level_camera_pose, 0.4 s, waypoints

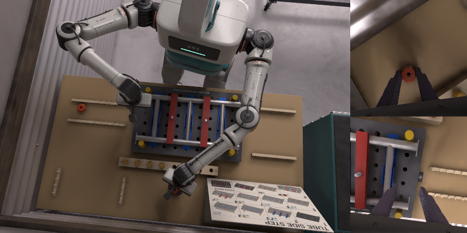R -161 1160 319, 0 100 0, -99 0 10, 55. L -8 1266 -18, -13 97 -22, -86 0 51, 35. Base. Camera 2110, -1 97 24, 100 1 0
R460790330500600500401500510055 L498816245487597478414500551035 B500500500

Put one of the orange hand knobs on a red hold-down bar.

L500811249487597477413500550000
